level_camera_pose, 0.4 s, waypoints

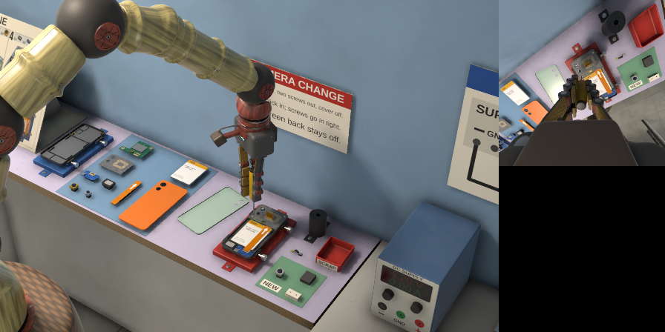R 11 1171 1385, 0 100 0, 44 0 -90, 15. Camera 1280, 0 62 78, 100 0 0
R503793596500600500544500410015

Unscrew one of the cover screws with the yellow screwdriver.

R502793596500600500452500412000
